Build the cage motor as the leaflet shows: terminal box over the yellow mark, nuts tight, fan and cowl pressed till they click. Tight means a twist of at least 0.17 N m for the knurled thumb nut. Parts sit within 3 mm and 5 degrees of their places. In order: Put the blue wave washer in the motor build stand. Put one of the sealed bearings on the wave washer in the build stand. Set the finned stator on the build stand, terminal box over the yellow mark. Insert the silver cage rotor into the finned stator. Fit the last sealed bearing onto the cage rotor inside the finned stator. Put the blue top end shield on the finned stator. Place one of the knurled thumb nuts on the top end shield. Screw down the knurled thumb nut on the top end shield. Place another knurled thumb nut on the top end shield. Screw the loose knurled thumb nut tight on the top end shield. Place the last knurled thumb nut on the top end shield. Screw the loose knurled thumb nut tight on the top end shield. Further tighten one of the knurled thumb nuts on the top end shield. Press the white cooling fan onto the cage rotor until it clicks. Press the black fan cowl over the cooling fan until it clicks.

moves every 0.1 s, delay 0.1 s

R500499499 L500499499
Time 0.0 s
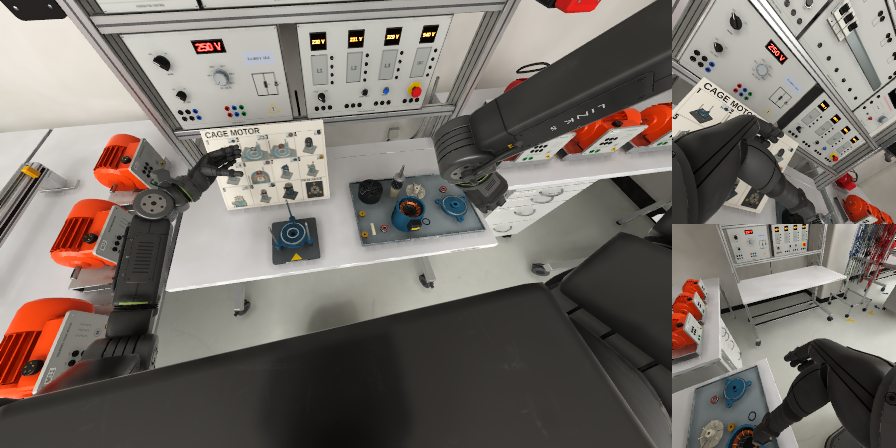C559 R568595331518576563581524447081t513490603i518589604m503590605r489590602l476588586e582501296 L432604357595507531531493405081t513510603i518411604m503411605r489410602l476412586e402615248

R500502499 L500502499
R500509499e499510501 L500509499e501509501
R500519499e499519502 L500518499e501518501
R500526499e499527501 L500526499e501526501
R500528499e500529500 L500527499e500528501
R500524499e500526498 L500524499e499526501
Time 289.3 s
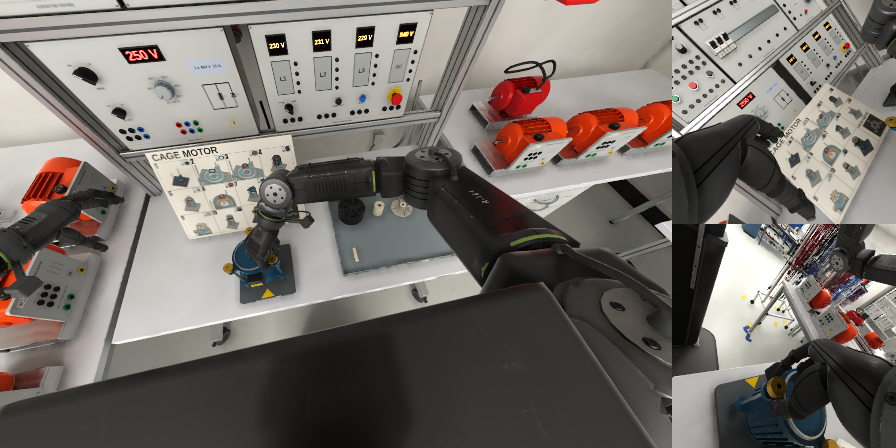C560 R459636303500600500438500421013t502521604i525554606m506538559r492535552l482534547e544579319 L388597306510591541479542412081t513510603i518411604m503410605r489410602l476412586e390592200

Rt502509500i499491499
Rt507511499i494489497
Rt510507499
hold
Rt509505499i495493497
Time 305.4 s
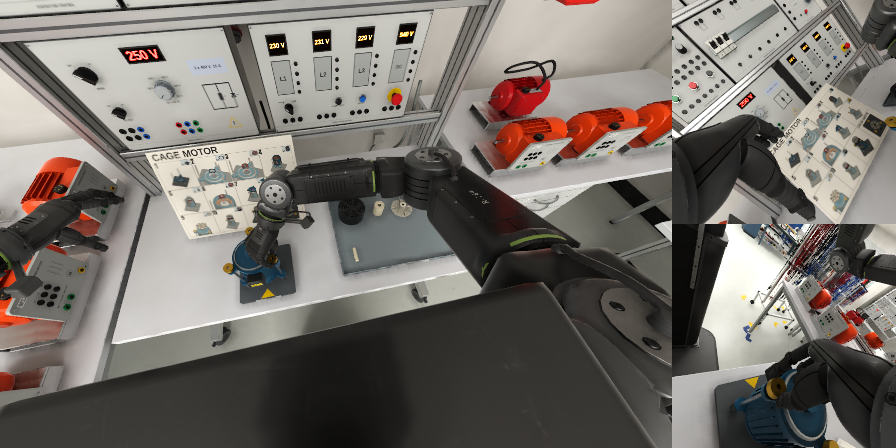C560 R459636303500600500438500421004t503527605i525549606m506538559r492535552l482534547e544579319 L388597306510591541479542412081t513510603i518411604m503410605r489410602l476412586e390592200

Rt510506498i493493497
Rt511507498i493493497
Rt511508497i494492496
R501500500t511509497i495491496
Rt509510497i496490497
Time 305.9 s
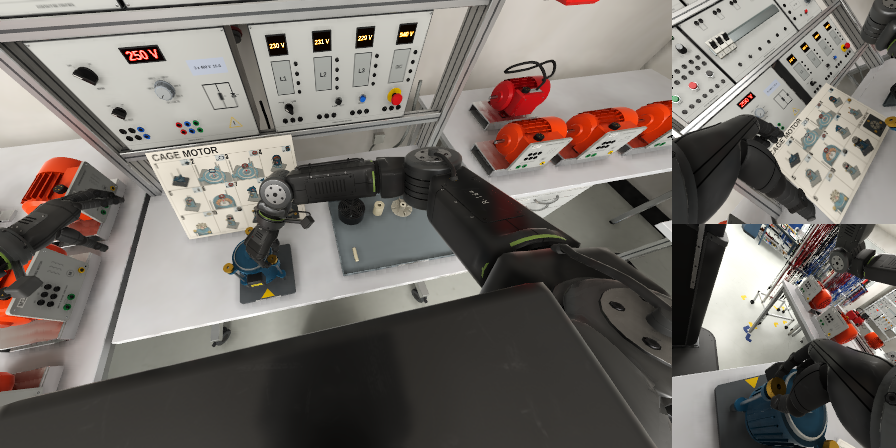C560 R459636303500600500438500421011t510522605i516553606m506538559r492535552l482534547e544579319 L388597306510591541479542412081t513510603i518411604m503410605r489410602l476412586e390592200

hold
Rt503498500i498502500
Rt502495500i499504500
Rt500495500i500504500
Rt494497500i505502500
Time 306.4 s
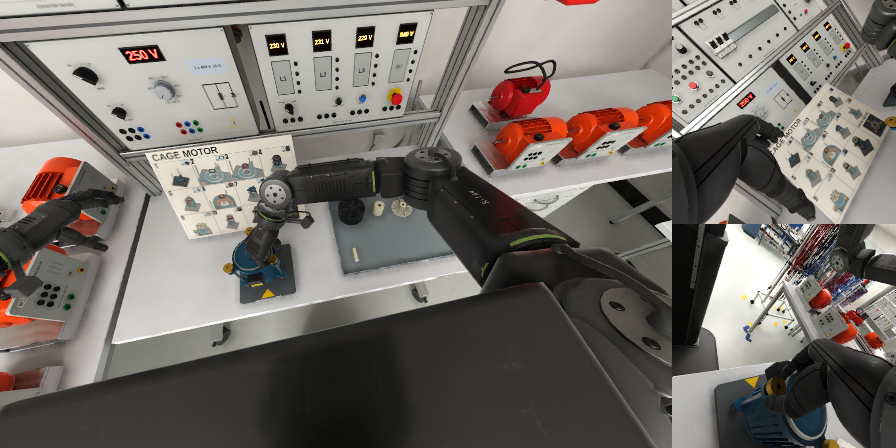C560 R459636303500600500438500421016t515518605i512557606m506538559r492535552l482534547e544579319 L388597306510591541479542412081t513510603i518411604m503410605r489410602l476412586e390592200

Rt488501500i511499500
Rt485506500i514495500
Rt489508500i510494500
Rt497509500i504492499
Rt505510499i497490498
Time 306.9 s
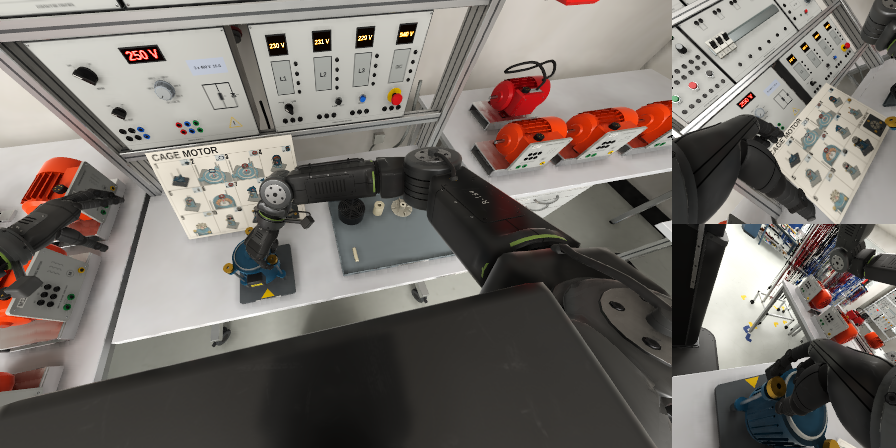C560 R459636303500600500438500421008t499524605i527551606m506538559r492535552l482534547e544579319 L388597306510591541479542412081t513510603i518411604m503410605r489410602l476412586e390592200

Rt508511499i493489497
Rt509506499
hold
Rt509505499i495492497
Rt509506499i494492497
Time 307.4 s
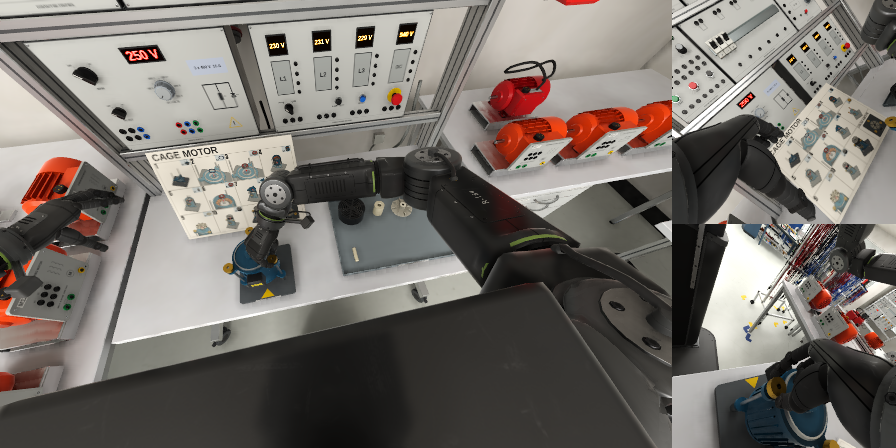C560 R459636303500600500438500421005t504526605i524550606m506538559r492535552l482534547e544579319 L388597306510591541479542412081t513510603i518411604m503410605r489410602l476412586e390592200

Rt510507498i494492496
Rt510508497i493492496
Rt510509497i494491496
Rt509510497i495490497
hold
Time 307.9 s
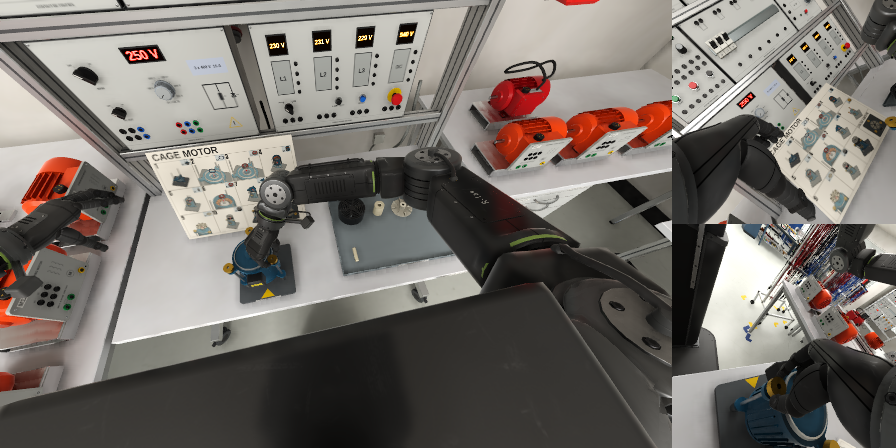C560 R459636303500600500438500421011t512522605i515553606m506538559r492535552l482534547e544579319 L388597306510591541479542412081t513510603i518411604m503410605r489410602l476412586e390592200

Rt503499500i498500500
Rt502496500i499503500
Rt501495500i499504500
Rt497497500i503503500
Rt491500500i509501500
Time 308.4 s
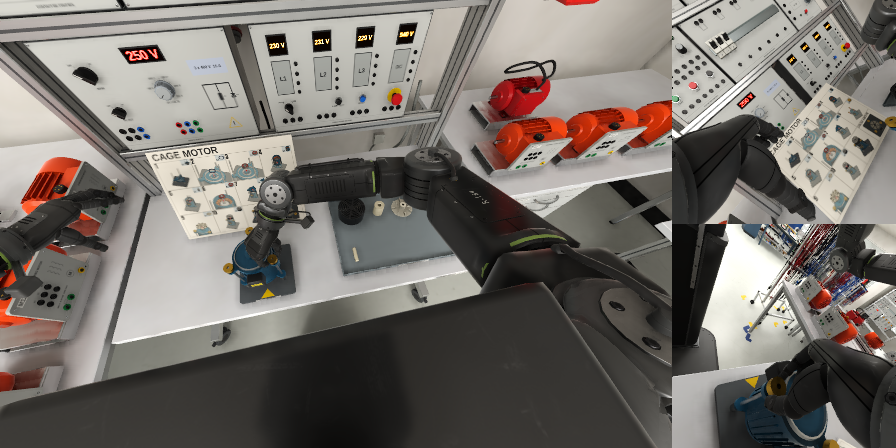C560 R459636303500600500438500421017t514518605i513557606m506538559r492535552l482534547e544579319 L388597306510591541479542412081t513510603i518411604m503410605r489410602l476412586e390592200

Rt486504500i514496500
Rt486507500i512494500
Rt493508499i506493499
Rt502510499i499491498
Rt507511499i494489497
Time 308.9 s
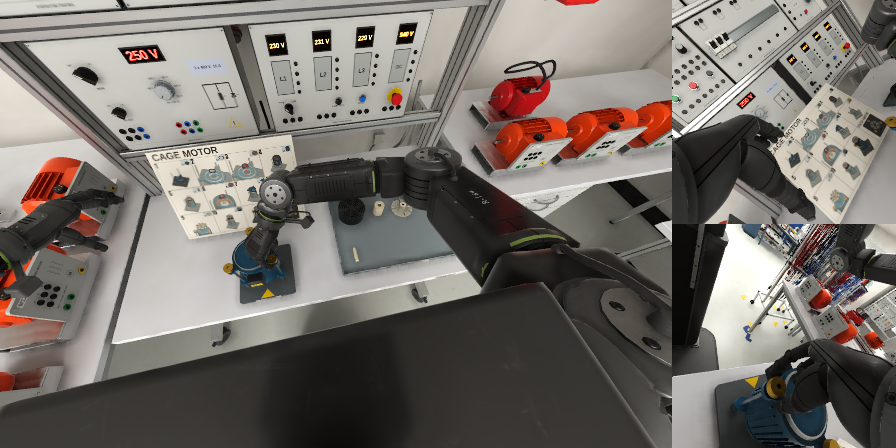C560 R459636303500600500438500421005t500526604i527550605m506538559r492535552l482534547e544579319 L388597306510591541479542412081t513510603i518411604m503410605r489410602l476412586e390592200

Rt509507500
Ri494492498
Rt509506499
Rt509506498i494493497
Rt510506498i494492496
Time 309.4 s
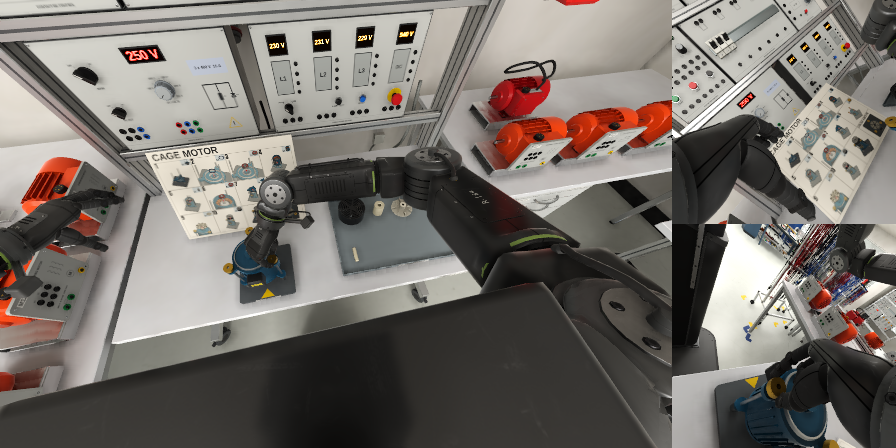C560 R459636303500600500438500421005t503526605i523550606m506538559r492535552l482534547e544579319 L388597306510591541479542412081t513510603i518411604m503410605r489410602l476412586e390592200

Rt510507498i493492496
Rt511508497i494491496
Rt510509497i494491497
Rt509510497
Rt505500500i497500500
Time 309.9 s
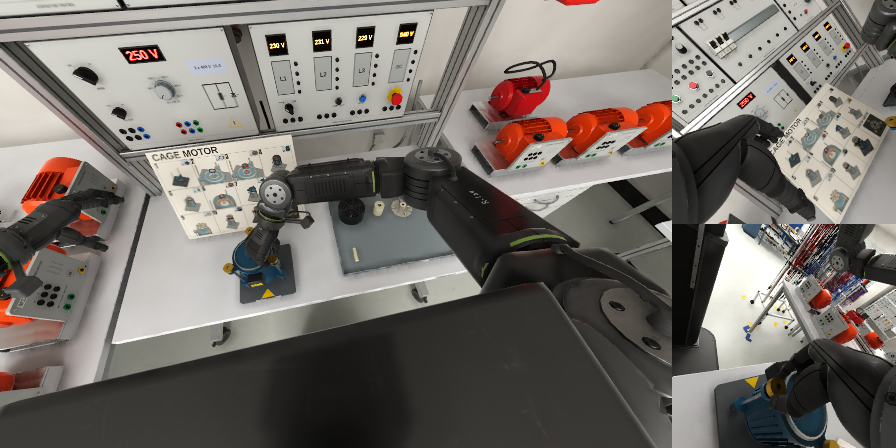C560 R459636303500600500438500421011t512522604i513554606m506538559r492535552l482534547e544579319 L388597306510591541479542412081t513510603i518411604m503410605r489410602l476412586e390592200

Rt503497500i499502500
Rt502495500i499504500
Rt500496500i501503500
Rt493498500i506502500
Rt487502500i512498500
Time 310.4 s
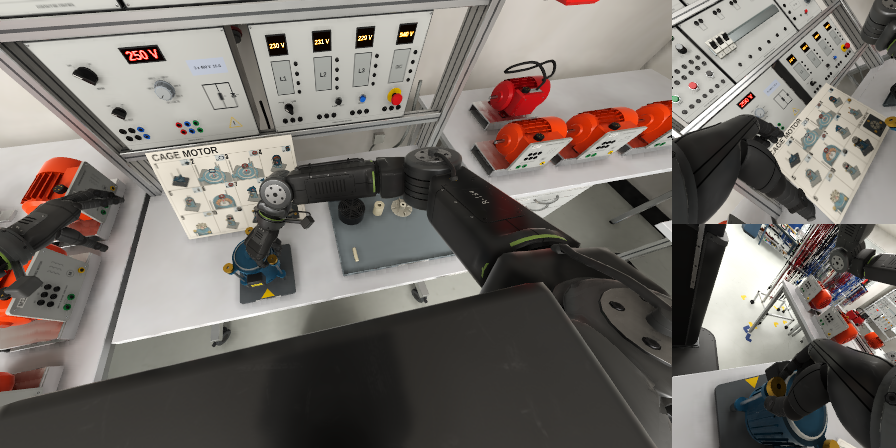C560 R459636303500600500438500421018t513517605i514558606m506538559r492535552l482534547e544579319 L388597306510591541479542412081t513510603i518411604m503410605r489410602l476412586e390592200

Rt485506500i514494500
Rt490508500i509493500
Rt498509500i502491499
Rt506511499i496490497
Rt509511499i494489497
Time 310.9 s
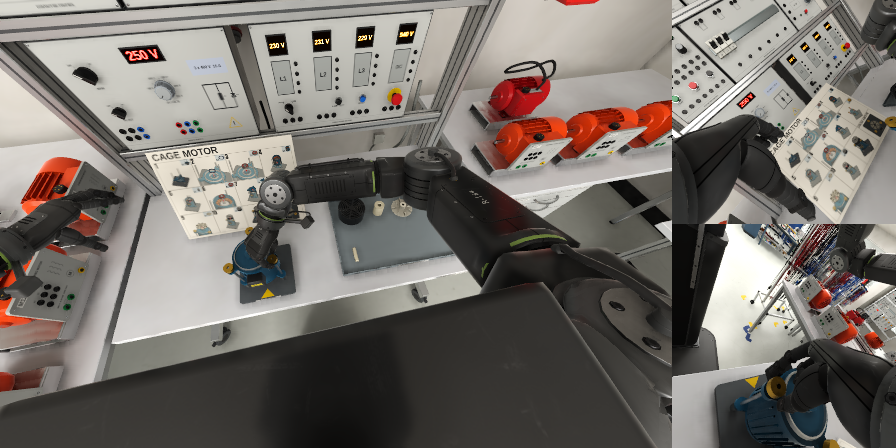C560 R459636303500600500438500421004t501527605i526549605m506538559r492535552l482534547e544579319 L388597306510591541479542412081t513510603i518411604m503410605r489410602l476412586e390592200

Rt508506499i494492497
Rt508505499
Rt509505499i494493497
Rt510506499i494493497
Rt510506498i493493497
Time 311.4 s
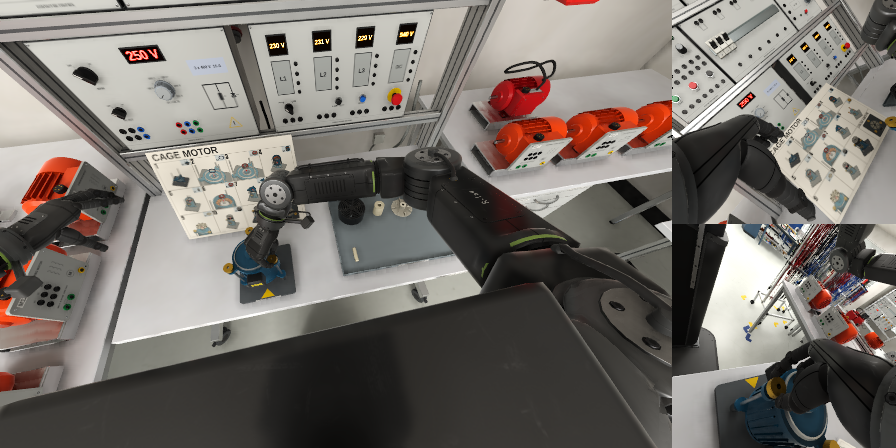C560 R459636303500600500438500421006t504525605i523551606m506538559r492535552l482534547e544579319 L388597306510591541479542412081t513510603i518411604m503410605r489410602l476412586e390592200

Rt510507497i493492496
Rt510509497
Rt509510497i496490497
hold
Rt503499500i497501500
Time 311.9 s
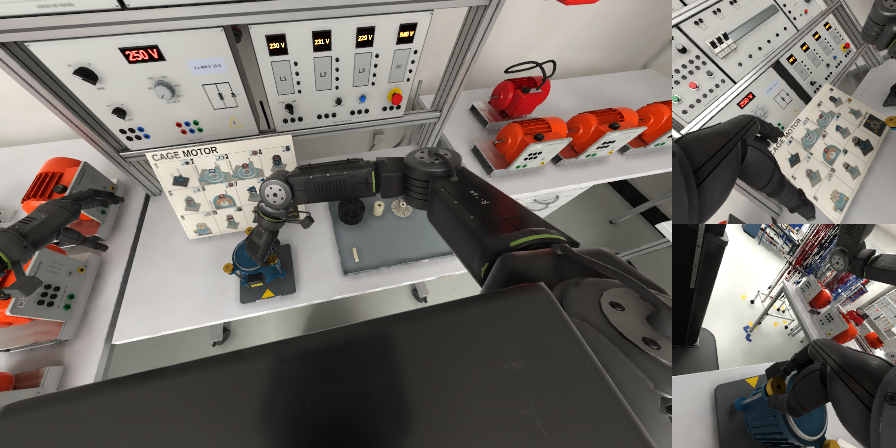C560 R459636303500600500438500421011t514522605i513554606m506538559r492535552l482534547e544579319 L388597306510591541479542412081t513510603i518411604m503410605r489410602l476412586e390592200

Rt502496500i499504500
Rt501495500
Rt496497500i504503500
Rt489500500i510500500
R501500499t485505500i514496500
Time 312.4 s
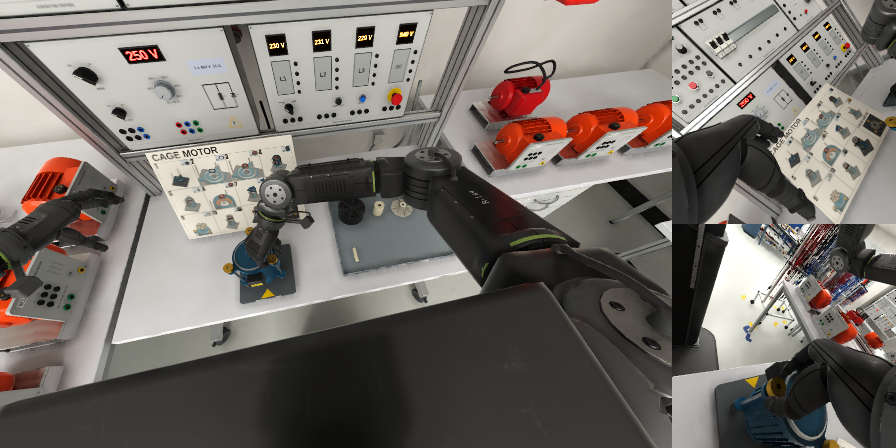C560 R459636303500600500438500421017t511518605i517558606m506538559r492535552l482534547e544579319 L388597306510591541479542412081t513510603i518411604m503410605r489410602l476412586e390592200

Rt487507500i512494500
Rt495508499i505492499
Rt503510499i497490498
Rt508511499i493488497
Rt509507500i494491498
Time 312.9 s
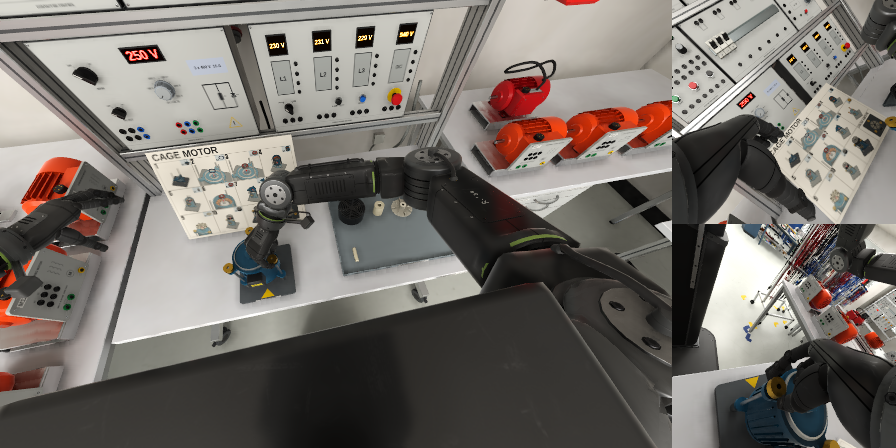C560 R459636303500600500438500421003t501527604i526549605m506538559r492535552l482534547e544579319 L388597306510591541479542412081t513510603i518411604m503410605r489410602l476412586e390592200

Ri495492498
Rt509506499i495493497
Rt510506498i494493496
Rt511506498i494493496
Rt511507498i493492497
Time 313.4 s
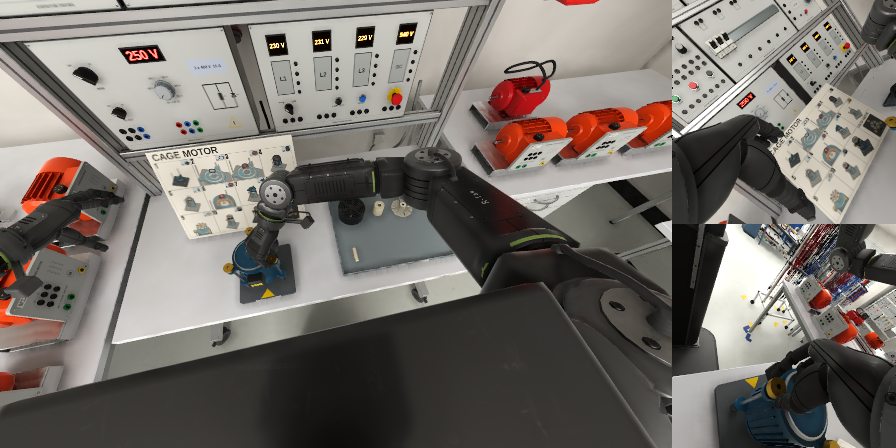C560 R459637303500600500438500421007t505524604i522551606m506538559r492535552l482534547e544580319 L388597306510591541479542412081t513510603i518411604m503410605r489410602l476412586e390592200

Rt511508498i494491497
Rt510509497i495491497
Ri497490497
Rt504500500i497500500
Rt503497500i498503500
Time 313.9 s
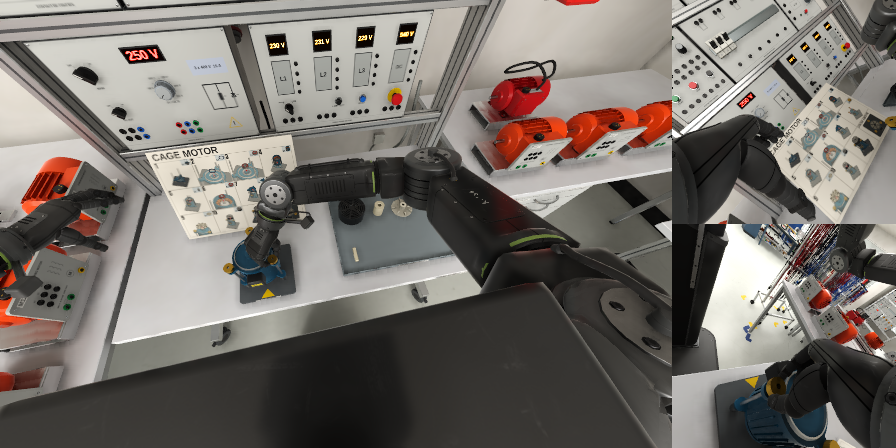C560 R459637303500600500438500421012t513522604i513554606m506538559r492535552l482534547e544580319 L388597306510591541479542412081t513510603i518411604m503410605r489410602l476412586e390592200

Rt502496500i499504500
Rt499497500i502503500
Rt492499500i508501500
Rt486503500i513497500
Rt485506500i513494500
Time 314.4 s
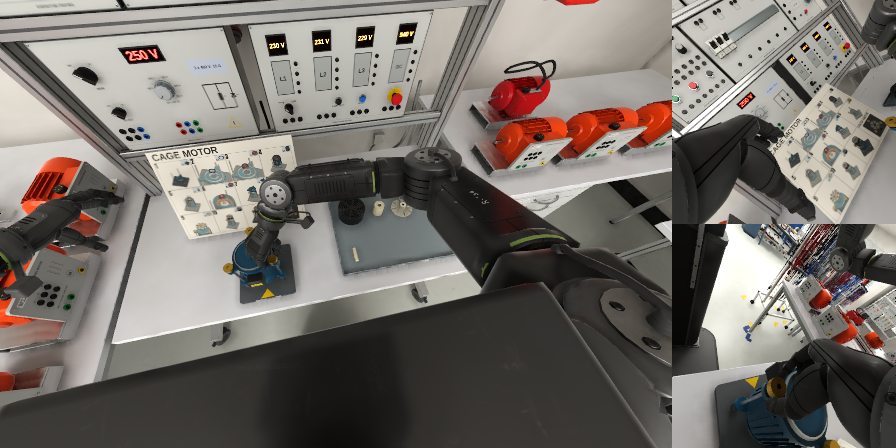C560 R459637303500600500438500421016t507518605i520557606m506538559r492535552l482534547e544579319 L388597306510591541479542412081t513510603i518411604m503410605r489410602l476412586e390592200

Rt492507499i508493499
Rt500509499i500491498
Rt507511499i495489497
Rt508510499i493490497
Rt509506500i495493498
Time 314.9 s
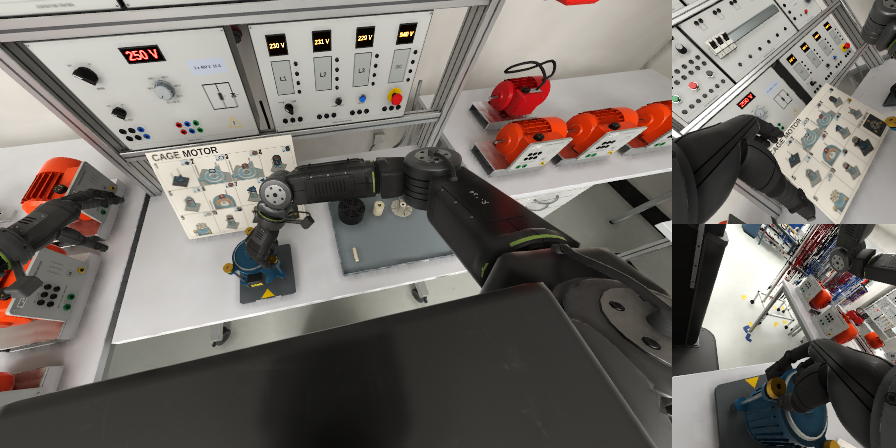C560 R459636303500600500438500421003t502527604i526548605m506538559r492535552l482534547e544579319 L388597306510591541479542412081t513510603i518411604m503410605r489410602l476412586e390592200

Ri495493498
Rt509505499i494493497
Rt510506498
Rt510507498i493493497
Rt511508498i494492497
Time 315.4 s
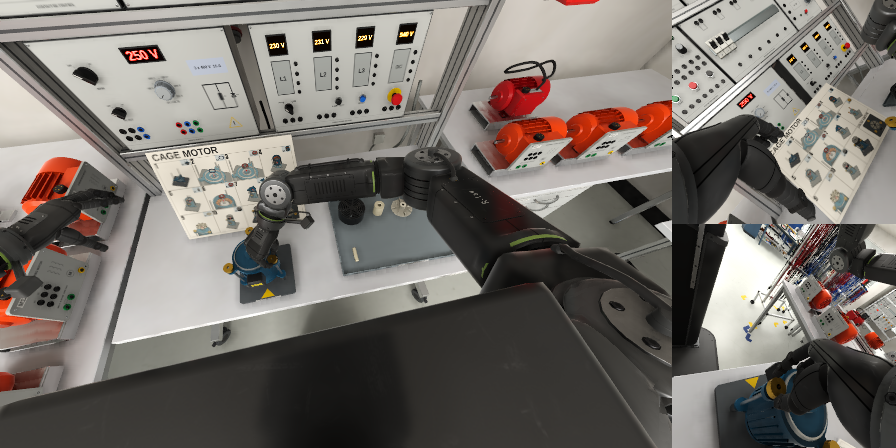C560 R459636303500600500438500421008t506524605i521551606m506538559r492535552l482534547e544579319 L388597306510591541479542412081t513510603i518411604m503410605r489410602l476412586e390592200

Rt510509497i494491496
Rt509510497i496490497
Rt507511497
Rt503498500i498502500
Rt502496500i499505500
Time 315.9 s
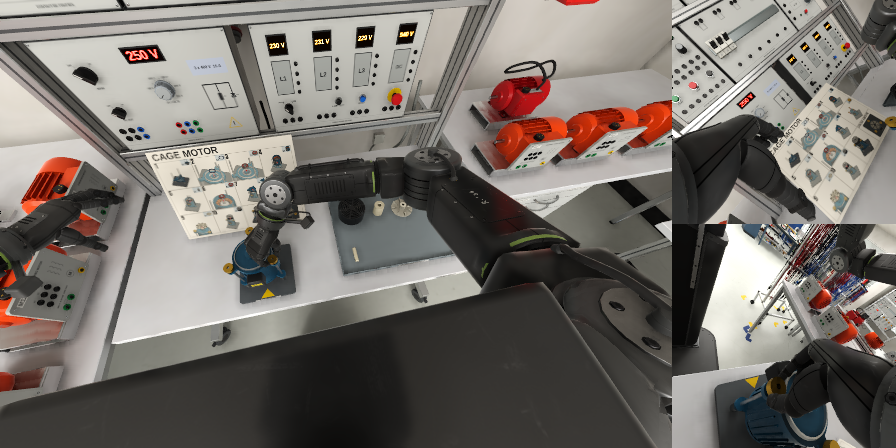C560 R459636303500600500438500421012t514521605i513554606m506538559r492535552l482534547e544579319 L388597306510591541479542412081t513510603i518411604m503410605r489410602l476412586e390592200

Rt501496500
Rt495497500i505503500
Rt488501500i511499500
Rt484505500i514495500
Rt488508500i510493500
